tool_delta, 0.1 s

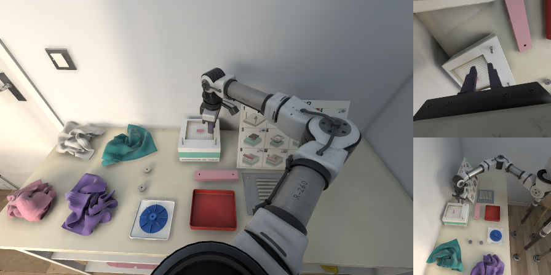R 21 517 559, -1 100 8, -28 8 -96, 25. Base. Head 2 46. Camera 677, 0 72 70, 100 0 0

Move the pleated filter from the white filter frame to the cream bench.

R460473519493501477500 E500500
